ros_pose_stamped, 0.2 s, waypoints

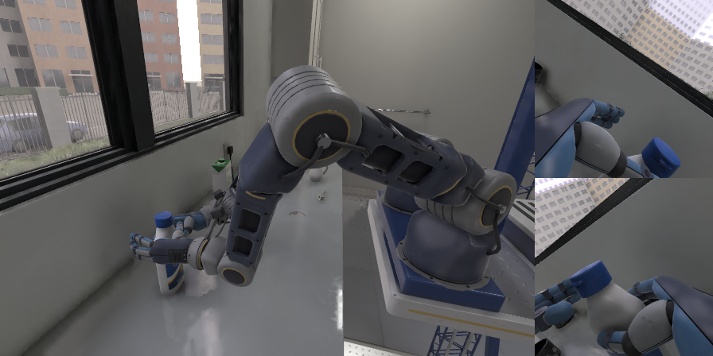R 816 180 143, 0 98 -20, 100 0 1, 39, tips 14 14 104, 17 65 105, 3 66 105, -11 67 102. L 803 223 197, 77 -63 -5, -63 -77 0, 81, tips 13 10 103, 18 -89 104, 3 -89 105, -11 -90 102. Camera 442 655 535, 23 -90 -37, -97 -25 2
right_pose: {position: {x: 0.8157, y: 0.1802, z: 0.1425}, orientation: {x: -0.546, y: -0.551, z: -0.447, w: 0.446}}
right_gripper: {position: 0.0389}
right_thumb: {thumb_x: 0.0137, thumb_y: 0.0140, thumb_z: 0.1043}
right_index: {index_x: 0.0175, index_y: 0.0651, index_z: 0.1053}
right_middle: {middle_x: 0.0033, middle_y: 0.0659, middle_z: 0.1049}
right_ring: {ring_x: -0.0106, ring_y: 0.0665, ring_z: 0.1021}
left_pose: {position: {x: 0.8034, y: 0.2234, z: 0.1969}, orientation: {x: 0.682, y: -0.243, z: 0.649, w: 0.233}}
left_gripper: {position: 0.0806}
left_thumb: {thumb_x: 0.0126, thumb_y: 0.0103, thumb_z: 0.1033}
left_index: {index_x: 0.0178, index_y: -0.0890, index_z: 0.1043}
left_middle: {middle_x: 0.0033, middle_y: -0.0895, middle_z: 0.1053}
left_ring: {ring_x: -0.0106, ring_y: -0.0901, ring_z: 0.1021}

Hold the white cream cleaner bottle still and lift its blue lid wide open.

right_pose: {position: {x: 0.8144, y: 0.1799, z: 0.1356}, orientation: {x: -0.549, y: -0.550, z: -0.444, w: 0.446}}
right_gripper: {position: 0.0246}
right_thumb: {thumb_x: 0.0168, thumb_y: 0.0508, thumb_z: 0.0900}
right_index: {index_x: 0.0168, index_y: 0.0417, index_z: 0.0986}
right_middle: {middle_x: 0.0035, middle_y: 0.0527, middle_z: 0.1013}
right_ring: {ring_x: -0.0104, ring_y: 0.0609, ring_z: 0.1013}
left_pose: {position: {x: 0.8268, y: 0.2214, z: 0.1979}, orientation: {x: 0.682, y: -0.246, z: 0.648, w: 0.234}}
